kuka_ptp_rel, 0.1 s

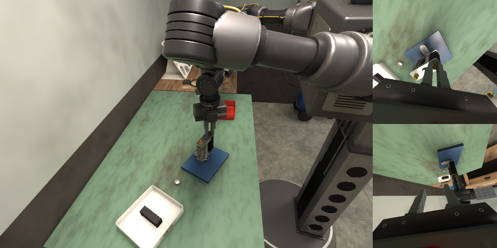R joints 86 35 -91 125 -39 -17 98, 471 -11 236, 23 73 -64, -95 30 0, 45. L joints 109 25 -122 124 -61 2 -58, 430 189 153, 0 0 -100, -89 -46 0, 11. Torso joints 765. Camera 299 743 640, 29 -73 -62, -94 -32 -7

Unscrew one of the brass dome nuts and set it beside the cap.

R: PTP_REL {A1 -0.01, A2 0.06, A3 0.01, A4 0.01, A5 0.03, A6 0.04, A7 -0.04}
L: PTP_REL {A1 0.01, A2 -0.18, A3 0.03, A4 -0.10, A5 -0.11, A6 0.19, A7 12.57}
L: GRIP(0.5)
